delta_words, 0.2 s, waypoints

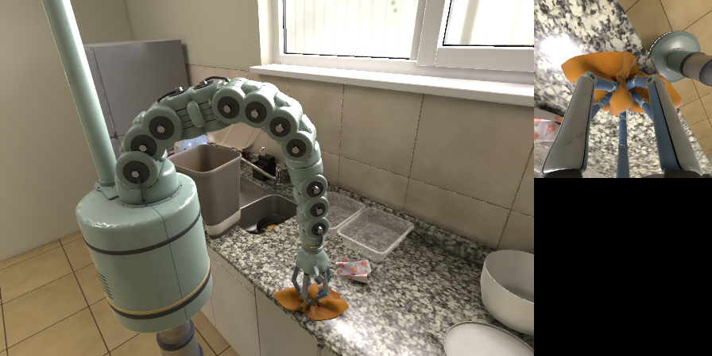R 101 769 695, 1 100 -1, -66 1 75, 16, tips 0 -12 190, 9 -3 191, 7 9 191, -11 16 189, -16 -5 189. Camera 790, -2 45 89, 100 5 0

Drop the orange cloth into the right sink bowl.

R left 10 up 31 away 22 tipaway 0 open 25t500533483i454515471m472461471r525465478l539512479
